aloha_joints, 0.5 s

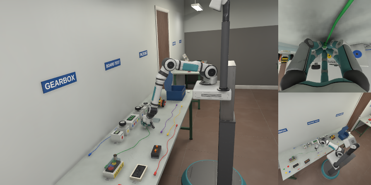R joints -31 68 95 91 -37 -63, 613 159 26, 50 -40 -77, 85 6 52, 12, tips 0 -18 146, 18 -1 145, 7 10 143, -8 10 144, -12 -4 143. Torso joints 833. Base. Camera -27 1761 843, 37 -89 -28, -93 -36 -8
[-0.544, 1.189, 1.655, 1.594, -0.648, -1.094, 0.08, 0.000, -0.018, 0.146, 0.018, -0.001, 0.145, 0.007, 0.010, 0.143, -0.008, 0.010, 0.144, -0.012, -0.004, 0.143, 0.833, 0.000, 0.000, 0.000]

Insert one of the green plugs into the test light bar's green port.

[-0.478, 0.962, 1.857, 1.497, -0.607, -1.133, 0.07, 0.000, -0.016, 0.144, 0.013, -0.004, 0.144, 0.007, 0.010, 0.144, -0.008, 0.011, 0.144, -0.012, -0.004, 0.144, 0.833, 0.000, 0.000, 0.000]
